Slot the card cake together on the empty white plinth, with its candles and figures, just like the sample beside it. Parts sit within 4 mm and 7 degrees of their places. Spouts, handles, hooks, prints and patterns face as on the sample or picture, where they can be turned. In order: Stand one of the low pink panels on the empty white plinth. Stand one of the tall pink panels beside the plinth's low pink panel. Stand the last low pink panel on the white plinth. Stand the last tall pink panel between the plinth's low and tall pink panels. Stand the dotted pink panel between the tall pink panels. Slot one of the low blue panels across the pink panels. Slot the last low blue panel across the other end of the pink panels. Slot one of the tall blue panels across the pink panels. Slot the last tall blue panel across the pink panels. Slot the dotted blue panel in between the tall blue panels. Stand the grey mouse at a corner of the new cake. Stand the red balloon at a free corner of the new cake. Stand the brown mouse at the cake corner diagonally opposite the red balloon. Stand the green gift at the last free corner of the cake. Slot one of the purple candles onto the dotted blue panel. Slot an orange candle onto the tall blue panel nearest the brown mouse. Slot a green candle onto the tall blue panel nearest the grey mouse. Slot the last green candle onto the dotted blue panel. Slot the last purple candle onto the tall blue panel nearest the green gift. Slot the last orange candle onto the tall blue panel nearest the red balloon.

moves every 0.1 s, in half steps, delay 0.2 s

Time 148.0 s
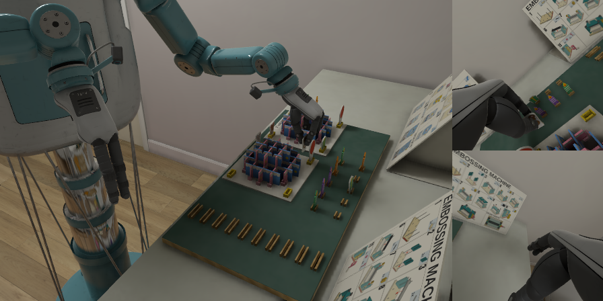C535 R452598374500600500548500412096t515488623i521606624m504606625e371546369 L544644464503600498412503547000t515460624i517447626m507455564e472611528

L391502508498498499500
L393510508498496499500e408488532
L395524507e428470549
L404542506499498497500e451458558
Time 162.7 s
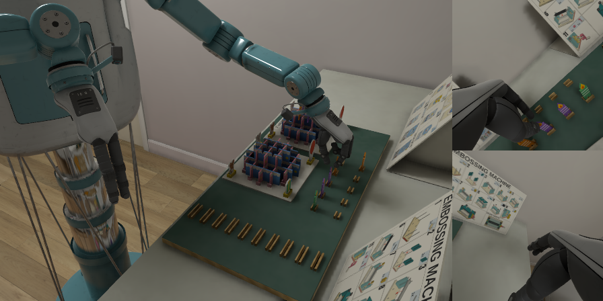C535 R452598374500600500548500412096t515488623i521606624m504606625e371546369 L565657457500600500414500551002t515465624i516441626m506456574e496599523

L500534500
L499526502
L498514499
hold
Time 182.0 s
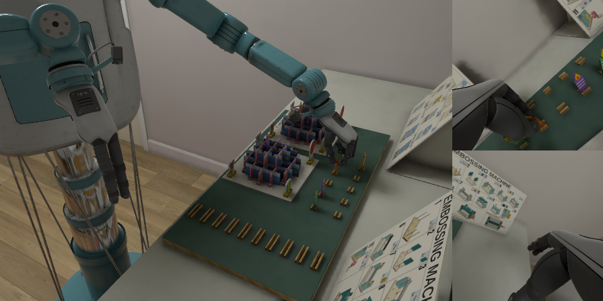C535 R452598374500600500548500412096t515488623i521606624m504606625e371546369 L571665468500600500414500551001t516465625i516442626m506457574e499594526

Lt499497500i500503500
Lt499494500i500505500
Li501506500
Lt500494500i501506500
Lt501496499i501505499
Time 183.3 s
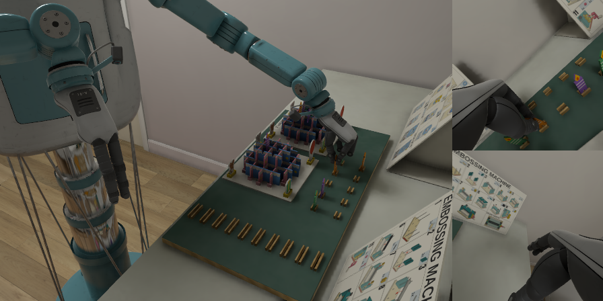C535 R452598374500600500548500412096t515488623i521606624m504606625e371546369 L571664468500600500414500551000t515462625i517449625m506456569e499594527

L437442501t502490497i500503498m500500497
L416440501499496497500
L407442502498494499500i500503498m500500497
L403448503498494499500
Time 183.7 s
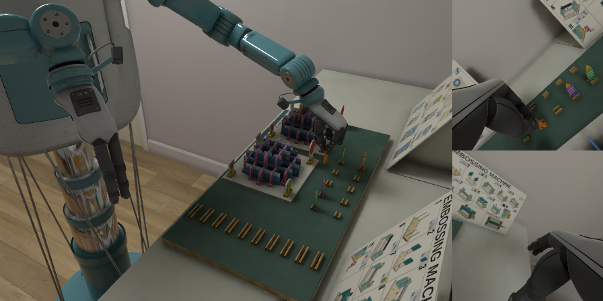C535 R452598374500600500548500412096t515488623i521606624m504606625e371546369 L562653469501600500413501550000t514462625i517449625m506456566e495592535

L401452503498494499500e450502541
L399458502499494497500m500499499
L397464501
L401482503500496500500
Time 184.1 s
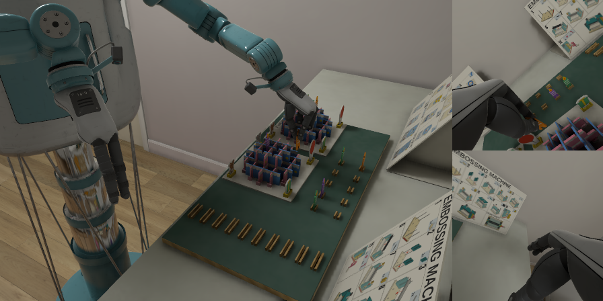C535 R452598374500600500548500412096t515488623i521606624m504606625e371546369 L542643469503600498411504546000t515462625i517449625m507456564e485592545

L413502502500496500500
L443520501500496500500
L473528500
L492522500
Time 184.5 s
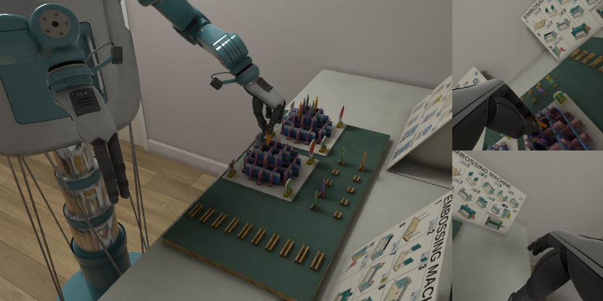C535 R452598374500600500548500412096t515488623i521606624m504606625e371546369 L523640470505600498410505543000t515462625i517449625m506456563e472595550

hold
hold
hold
L503502499499496502500t503486495i501505497
L505506497500492508500
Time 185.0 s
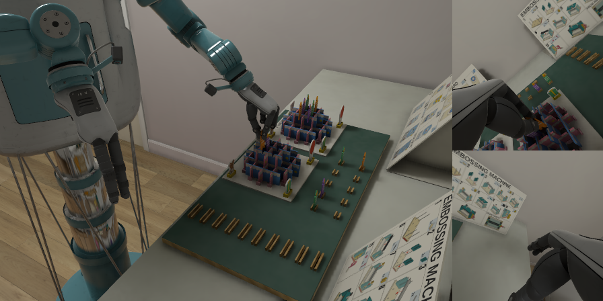C535 R452598374500600500548500412096t515488623i521606624m504606625e371546369 L521643470504600498410505543000t515462625i517449625m506456563e468597550

L507510498501490511500i501505497
L504510499t503487496
L502512501i501505497
L500512500500498500500
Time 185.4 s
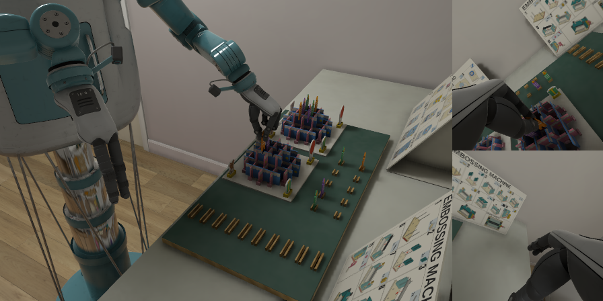C535 R452598374500600500548500412096t515488623i521606624m504606625e371546369 L522645470499600499408500538000t515462625i517449625m506456563e470598548

L500512500
L500514500
L500514500
L500516500
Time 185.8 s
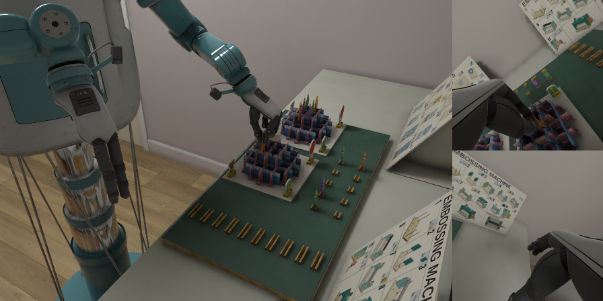C535 R452598374500600500548500412096t515488623i521606624m504606625e371546369 L522647470499600499407500537000t515462625i517449625m506456563e469599547

L499516502
L499518502
L499518502
L500518500e500498500
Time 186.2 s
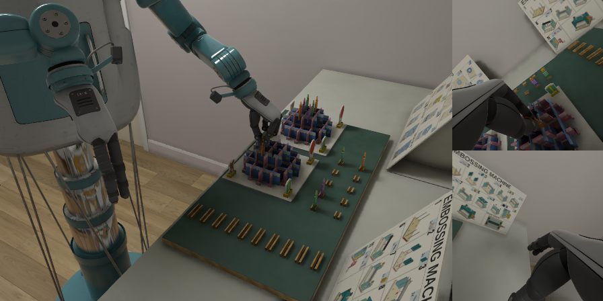C535 R452598374500600500548500412096t515488623i521606624m504606625e371546369 L522649470499600498407500537000t515462625i517449625m506456563e469600547

L500514500
L499506502
L499502502
hold
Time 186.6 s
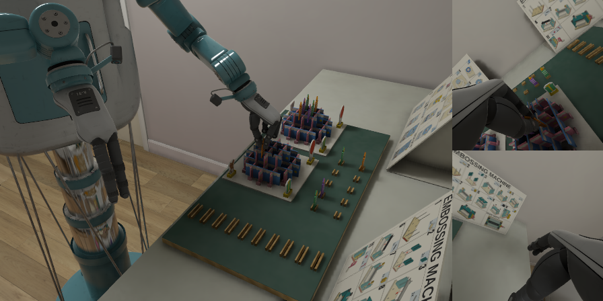C535 R452598374500600500548500412096t515488623i521606624m504606625e371546369 L522650470500600498407500537000t515462625i517450625m506456563e469600546

hold
L500500500
hold
hold
hold
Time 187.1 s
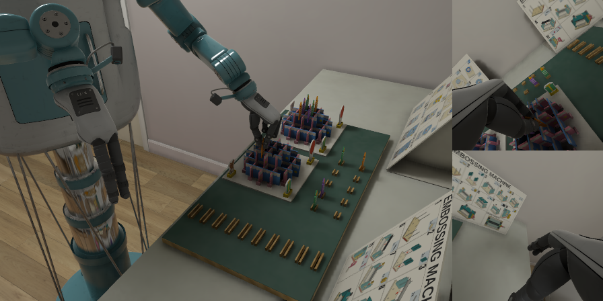C535 R452598374500600500548500412096t515488623i521606624m504606625e371546369 L522650470499600499407500537000t515462625i517449625m506456563e469599547

hold
L500500500
Lt504486496i501504498
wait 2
Lt502491497i500503499
Lt500498499i500501500
Lt500501500i500499500
Lt500502500i500499500
Lt500502500i499498501
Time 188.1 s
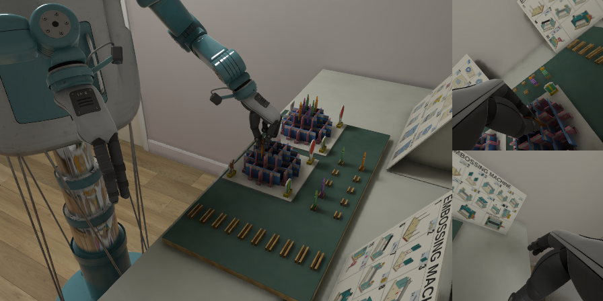C535 R452598374500600500548500412096t515488623i521606624m504606625e371546369 L522650470499600499407500537000t515462625i517449625m506456563e469599547

Lt500502500i499496501
Lt501505499i499489501m500501503
Li499492500m500500506
Lt500502499i499495499m500501507
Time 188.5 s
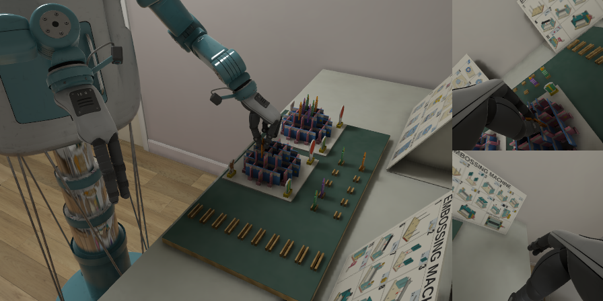C535 R452598374500600500548500412096t515488623i521606624m504606625e371546369 L522650470499600499407500537000t515465625i516447626m506456563e469599547

Lt500498500i500499500m500500505
L500496500t500496500i500501500m500499503
L500486500i500501500m500500502
L499470502m500500502
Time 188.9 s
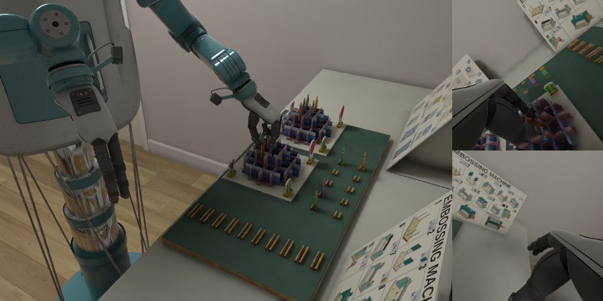C535 R452598374500600500548500412096t515488623i521606624m504606625e371546369 L522650470499600499407500537005t515468624i516440626m507456570e469599547

L499452502m500500502
L504444501m500500502
L514460502500502500500
L530484505
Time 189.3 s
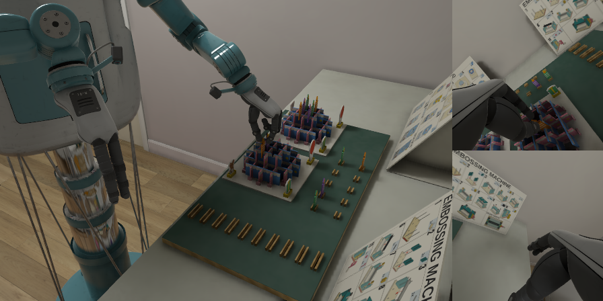C535 R452598374500600500548500412096t515488623i521606624m504606625e371546369 L522644470499600498407500537001t516465624i516442626m507456572e470598547

L558506510502504501500
L581518515502508501500
L597526518501508498500e547476496
L601528519499508497500
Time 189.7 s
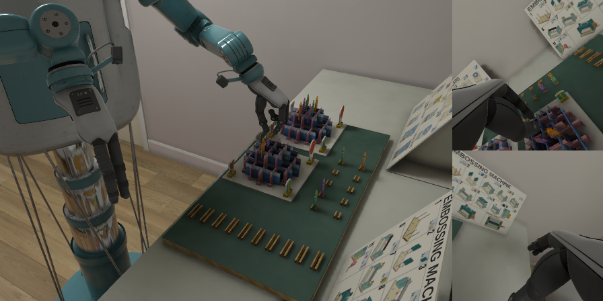C535 R452598374500600500548500412096t515488623i521606624m504606625e371546369 L528640471499600499408500539001t515465624i516441626m507456574e475596548

L601530519501508498500
L601530519500508500500
L601532519500508500500
L599532518501508498500
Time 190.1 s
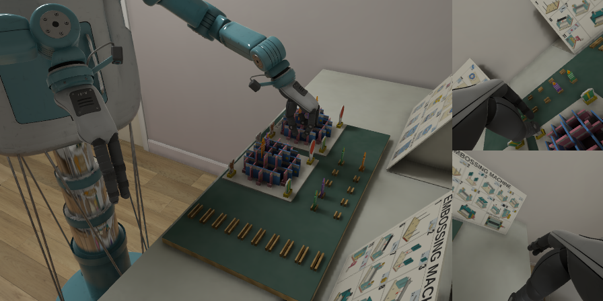C535 R452598374500600500548500412096t515488623i521606624m504606625e371546369 L548645474499600499410500544001t516465624i516441626m507456574e485591546

L597532518501508498500
L587530517501506498500
L563524513501504498500
L537518509
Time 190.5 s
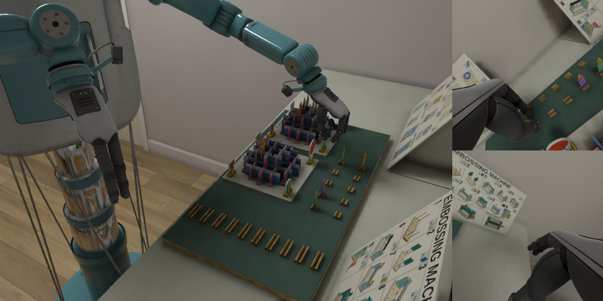C535 R452598374500600500548500412096t515488623i521606624m504606625e371546369 L569652478499600500413499550001t516465624i516441626m507456574e497587538

L515508505
hold
L499502502
hold
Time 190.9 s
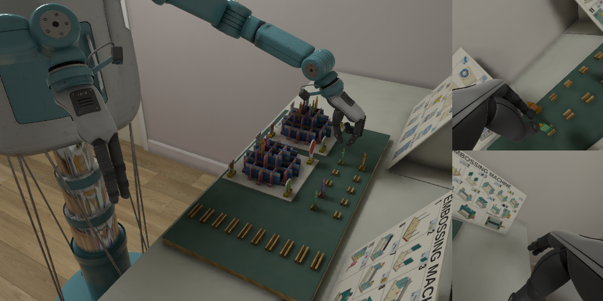C535 R452598374500600500548500412096t515488623i521606624m504606625e371546369 L578656480500600500414500551001t515465624i516441626m507456574e502586533

hold
L500506500
L500516500
L500528500
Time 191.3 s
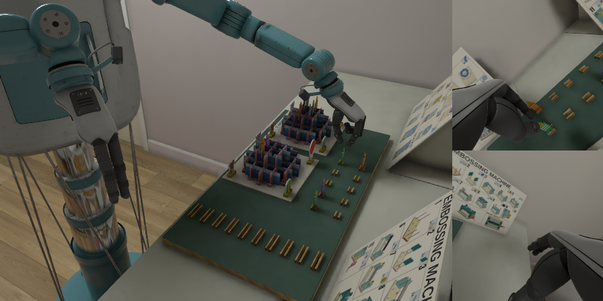C535 R452598374500600500548500412096t515488623i521606624m504606625e371546369 L578656480500600500414500551001t516465624i516441626m507456574e502586533

L500536500
L498536499
L500528500
L500516500
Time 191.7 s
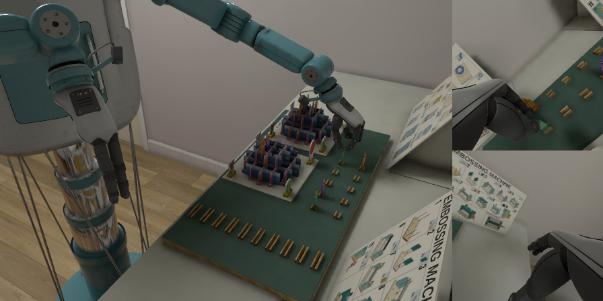C535 R452598374500600500548500412096t515488623i521606624m504606625e371546369 L578661480500600500414500551001t515465624i516441626m507456574e501588530

L500508500
hold
hold
Li500502500
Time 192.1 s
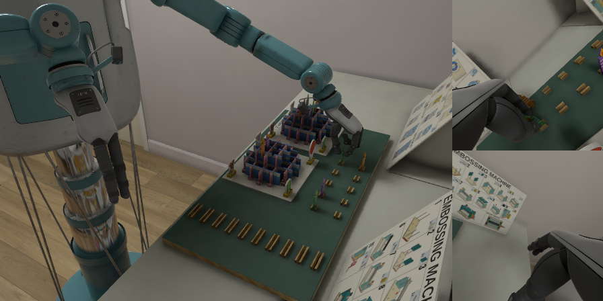C535 R452598374500600500548500412096t515488623i521606624m504606625e371546369 L578665480500600500414500551001t516465624i516441626m507456574e501590528

Lt500495500i501505500
Li501506500
Lt500495500i501506500
Lt499495500
Lt500497499i501504499
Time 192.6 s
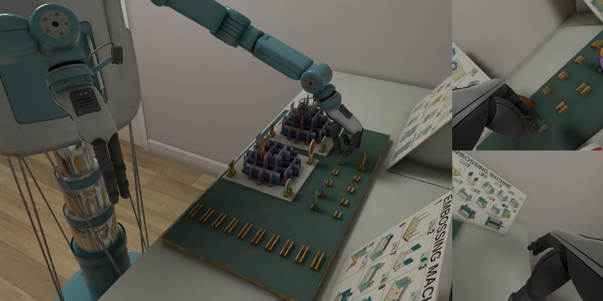C535 R452598374500600500548500412096t515488623i521606624m504606625e371546369 L578665480500600500414500551000t516462624i516445626m507456574e501590528

Lt500493497i501508497m500500498
L500498500t501493497i501509497m500500497
L500494500t501491497i501510497m500500497
L500488500m500500497
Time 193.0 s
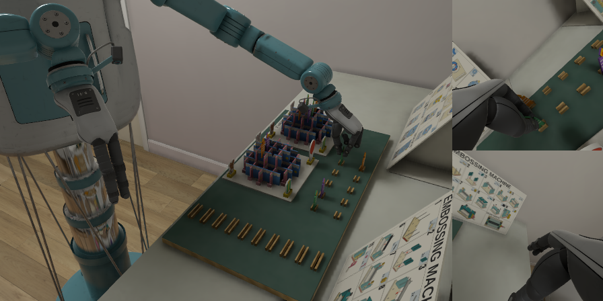C535 R452598374500600500548500412096t515488623i521606624m504606625e371546369 L578665480500600500414500551000t515461625i517447626m507456573e501590528

L498480499m500500497
L496466501m500500497
L485438502
L468418501500498500500i501508497m500500497
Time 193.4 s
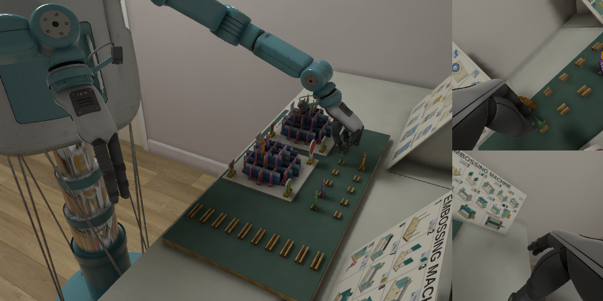C535 R452598374500600500548500412096t515488623i521606624m504606625e371546369 L578663480500600500414500551000t515461624i517448626m507456569e501589529

L443420501498496499500
L422432503498494499500
L404452506500494500500i501506498m500500497
L396468505501494498500
